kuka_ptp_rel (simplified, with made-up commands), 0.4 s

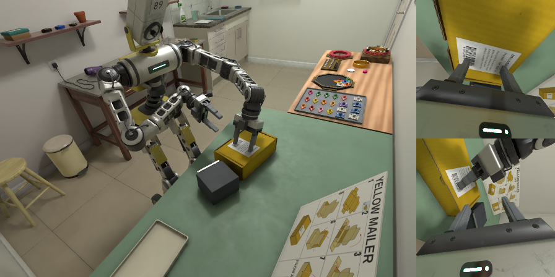R joints 56 18 -77 120 -10 -101 -13, 486 -24 177, 94 -3 -34, 34 -1 94, 70. L joints 79 6 -73 44 87 -81 122, 588 11 89, 1 -35 -94, 100 -4 2, 68. Torso joints 397. Base. Camera 995 -536 672, -59 52 -62, 72 69 -10

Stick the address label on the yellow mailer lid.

R: PTP_REL {A1 0.03, A2 -0.08, A3 -0.10, A4 0.32, A5 -0.18, A6 -0.38, A7 -0.03}
L: PTP_REL {A1 3.49, A2 3.19, A3 2.12, A4 5.03, A5 0.79, A6 -4.84, A7 2.84}
L: GRIP(68.1)
